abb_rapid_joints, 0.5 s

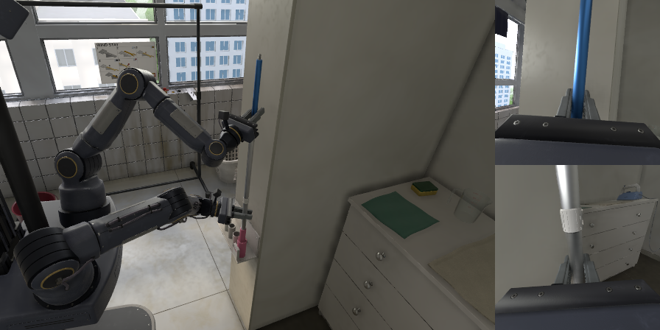R joints -27 103 22 51 37 -81 -51, 648 140 838, 96 -24 -14, -24 -97 0, 19. L joints -23 43 5 88 43 -90 -60, 647 155 1282, 74 58 34, 62 -79 0, 17. Torso joints 542. Base. Camera 344 -795 1715, 24 80 -55, 97 -24 7
T_ROB_R: MoveAbsJ [-27.3,103.4,21.9,51.4,36.7,-80.7,-50.8], vmax, fine, tool0;
T_ROB_R: g_MoveTo 19.1;
T_ROB_L: MoveAbsJ [-22.8,42.6,5.1,87.7,43.0,-90.1,-59.6], vmax, fine, tool0;
T_ROB_L: g_MoveTo 16.9;
Set_torso [541.7];
Set_base [0.0,0.0,0.0];

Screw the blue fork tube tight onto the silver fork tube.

T_ROB_R: MoveAbsJ [-18.9,92.4,12.7,72.7,9.6,-64.6,-35.2], vmax, fine, tool0;
T_ROB_R: g_MoveTo 9.1;
T_ROB_L: MoveAbsJ [-11.8,29.5,5.2,103.4,12.8,-65.1,-34.1], vmax, fine, tool0;
T_ROB_L: g_MoveTo 9.9;
Set_base [0.0,0.2,0.0];
